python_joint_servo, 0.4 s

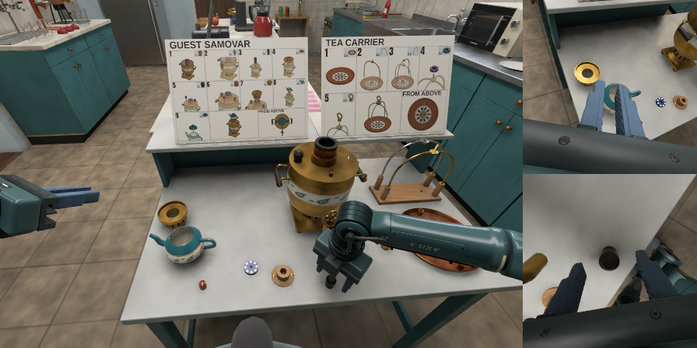R joints 57 45 -85 107 -118 79 110, 393 -184 784, 0 -1 -100, -73 -68 0, 60. L joints -8 54 24 136 -111 69 2, 422 294 1048, 72 -38 -58, -46 -89 0, 14. Torso joints 410. Base. Camera 114 -3 1347, 76 -2 -64, -3 -100 0
right.servo_j([0.987, 0.790, -1.481, 1.861, -2.066, 1.385, 1.922])
right.gripper.move(0.060)
left.servo_j([-0.139, 0.939, 0.410, 2.375, -1.934, 1.204, 0.039])
left.gripper.move(0.014)
torso.move(0.410)
base.move(0.000, 0.000, 0.000)

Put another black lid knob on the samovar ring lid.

right.servo_j([0.948, 0.771, -1.494, 1.809, -2.098, 1.331, 1.905])
right.gripper.move(0.051)
